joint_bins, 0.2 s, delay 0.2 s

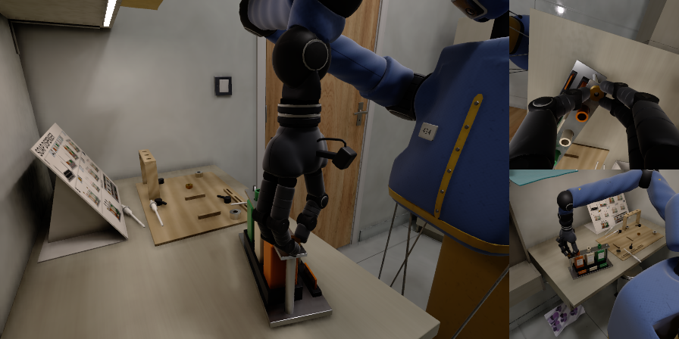R joints 115 1 -97 100 -78 23 159, 623 230 164, 0 3 -100, 86 51 1, 14, tips 0 -18 175, 15 19 177, -15 19 177. Torso joints 560. Base. Camera 752 592 401, -17 -93 -31, -98 18 0

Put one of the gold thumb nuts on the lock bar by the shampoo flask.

132 127 124 128 132 132 65 37 128 127 128 128 129 128 128 130 128 128 128 128 128
